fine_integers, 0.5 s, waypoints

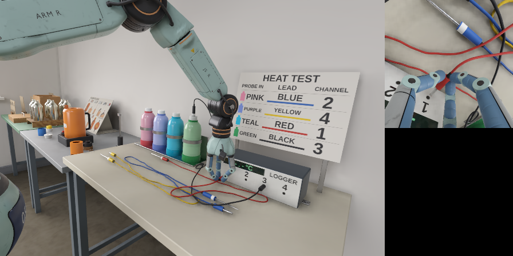R 595 -91 44, 7 1 -100, -27 96 -1, 8, tips 0 -15 147, 7 6 146, -8 8 147. Base. Camera 97 -516 345, 63 75 -20, 77 -64 6
59454,-9067,4408,-4259,30389,63,789,0,-1544,14673,738,602,14601,-777,761,14704,0,0,0

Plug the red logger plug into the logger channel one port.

61270,-8796,4361,-4362,30416,22,0,0,-298,14035,687,27,14461,-503,-74,14399,40,-13,3
